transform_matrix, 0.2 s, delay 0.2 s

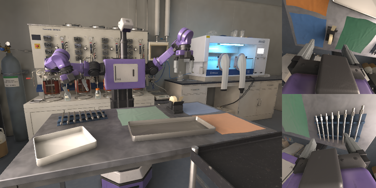R 432 -340 163, 0 35 -94, 22 -91 -34, 94. L 509 292 281, 0 0 -100, 0 -100 0, 94. Base. Camera 1364 -243 330, -94 28 -20, 29 96 0
right matrix: 0.975 0.223 0.000 0.432 0.209 -0.914 0.347 -0.340 0.077 -0.338 -0.938 0.163; gripper: 0.094
left matrix: 1.000 0.000 0.000 0.509 0.000 -1.000 0.000 0.292 0.000 0.000 -1.000 0.281; gripper: 0.094
base: 0.000 0.000 0.000

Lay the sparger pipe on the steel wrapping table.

right matrix: 0.992 0.130 -0.001 0.434 0.130 -0.991 0.033 -0.427 0.003 -0.033 -0.999 0.143
left matrix: 1.000 0.000 0.001 0.509 0.000 -1.000 0.000 0.292 0.001 0.000 -1.000 0.281
